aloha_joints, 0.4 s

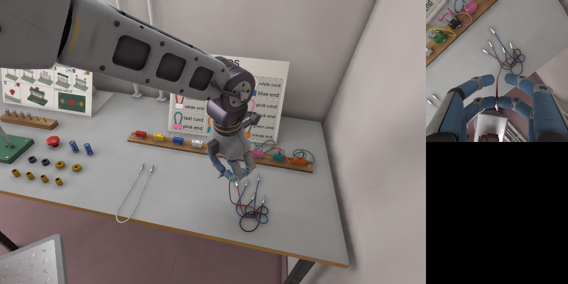R joints -7 17 105 0 50 85, 849 62 164, 15 2 -99, 19 -98 1, 16, tips 18 -11 141, 18 21 144, -18 9 130, -18 -9 131. Torso joints 300. Camera 601 -259 622, 38 63 -67, 87 -49 3
[-0.114, 0.293, 1.826, 0.003, 0.875, 1.491, 0.13, 0.018, -0.011, 0.141, 0.018, 0.021, 0.144, -0.018, 0.009, 0.130, -0.018, -0.009, 0.131, 0.300]

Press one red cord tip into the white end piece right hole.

[-0.024, 0.162, 1.742, 0.010, 0.728, 1.513, 0.13, 0.018, -0.011, 0.142, 0.018, 0.022, 0.144, -0.018, -0.020, 0.105, -0.018, 0.021, 0.105, 0.300]
